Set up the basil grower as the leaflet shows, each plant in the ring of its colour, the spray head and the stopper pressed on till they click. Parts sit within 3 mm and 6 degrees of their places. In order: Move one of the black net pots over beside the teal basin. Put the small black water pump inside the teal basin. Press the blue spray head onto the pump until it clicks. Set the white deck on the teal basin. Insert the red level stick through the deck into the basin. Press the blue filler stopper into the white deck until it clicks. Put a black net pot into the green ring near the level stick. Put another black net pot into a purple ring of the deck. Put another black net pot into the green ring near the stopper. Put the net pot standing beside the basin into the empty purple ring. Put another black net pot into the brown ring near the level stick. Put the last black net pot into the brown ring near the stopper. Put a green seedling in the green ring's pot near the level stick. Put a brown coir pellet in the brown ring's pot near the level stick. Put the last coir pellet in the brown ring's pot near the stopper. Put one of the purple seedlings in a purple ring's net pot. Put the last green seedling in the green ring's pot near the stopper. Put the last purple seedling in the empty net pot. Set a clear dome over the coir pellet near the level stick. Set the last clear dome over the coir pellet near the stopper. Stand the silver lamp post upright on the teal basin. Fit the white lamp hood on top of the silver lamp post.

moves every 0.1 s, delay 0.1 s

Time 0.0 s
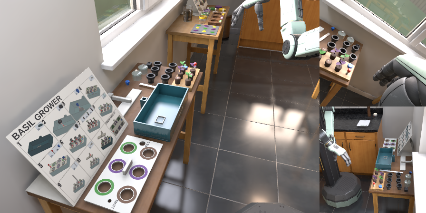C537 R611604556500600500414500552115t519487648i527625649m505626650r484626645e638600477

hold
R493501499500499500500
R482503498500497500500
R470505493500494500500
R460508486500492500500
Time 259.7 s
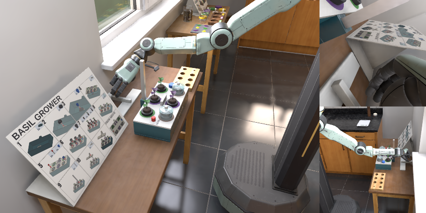C537 R450666499445584503469483407027t519533649i531579649m508579650r487548580e570603518

R500517500
R501513500
R501508500
R500504500
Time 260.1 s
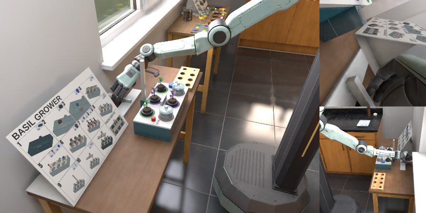C537 R450673500445584503468483407027t519533649i531579649m508579650r487548580e567600518

hold
hold
hold
R500501500
R500502500
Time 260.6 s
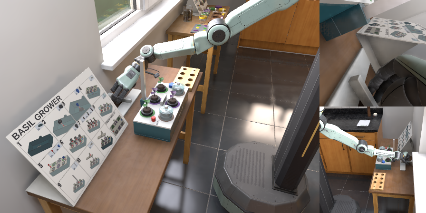C537 R450674500445584503468483407027t519533649i531579649m508579650r487548580e566599518

hold
hold
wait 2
Rt500504500i500498501m500496500
Rt500506500i500497501m500495500
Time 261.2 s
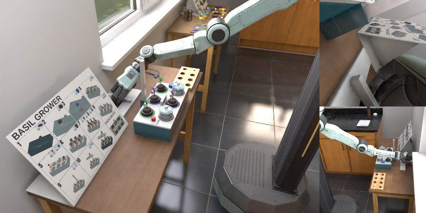C537 R450675500445584503468483407027t519533649i531579649m508579650r487548580e566598518

Ri500496500m500495500
Rt500505500i500494500m500494500
Rt500504500i500494500m500495500
Rt500504500i500494500m500494500
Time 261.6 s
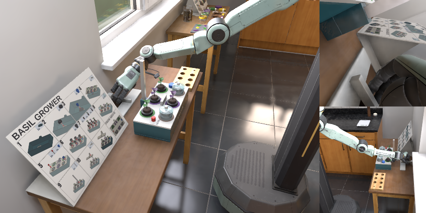C537 R450675500445584503468483407016t519539649i531575650m508573650r487548580e566598518

Rt500499500i500493500m500500499
Ri500494500
Rt500506498i500497499m499496498
Rt502517495i499494497m499491497r500501497
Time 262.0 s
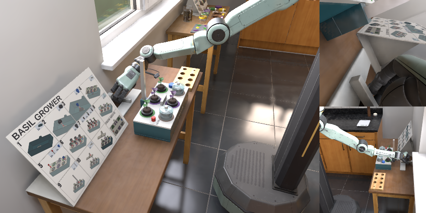C537 R450675499445584503468483407012t519538649i531568651m508571650r487548580e566598518

Rt503526491i498491495m499487495r500500496
Rt503528490i497489495m499487494
R500493500r500500497
R500482500t503526491i498488496r500500497
